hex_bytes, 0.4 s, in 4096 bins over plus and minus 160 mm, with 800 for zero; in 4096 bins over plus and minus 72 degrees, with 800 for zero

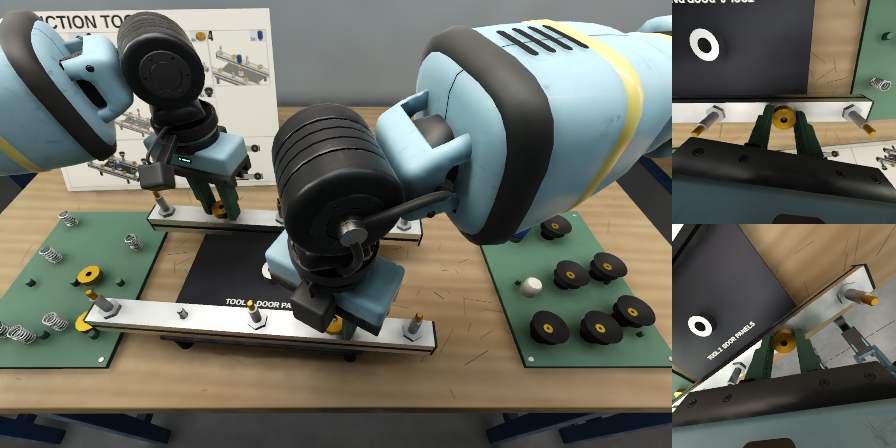R -2 338 145, 0 100 0, 87 0 -49, 29. L -170 339 318, 0 100 0, -95 0 31, 28. Base. Head 0 50. Camera 1282, 0 76 65, 100 0 0

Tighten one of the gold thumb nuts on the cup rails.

7FF7FE8047FF7FAA9DFFF8077F1801801804AA2FFF800800800800800
